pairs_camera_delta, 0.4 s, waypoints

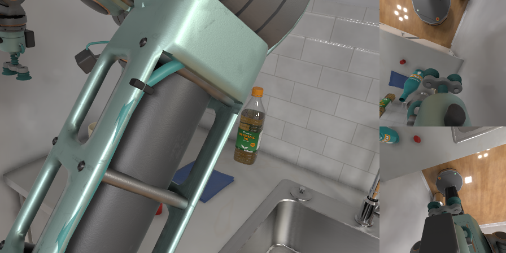R -92 -8 608, -12 86 50, 79 39 -48, 40. L -393 -116 811, -9 89 45, -87 -29 40, 40. Camera 1592, 9 -89 -45

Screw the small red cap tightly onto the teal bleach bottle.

R: position x=-32 y=+42 z=+75 rotation rx=+17.5 ry=+5.0 rz=+13.2 | L: position x=+66 y=+77 z=+31 rotation rx=+2.6 ry=-26.4 rz=-13.3
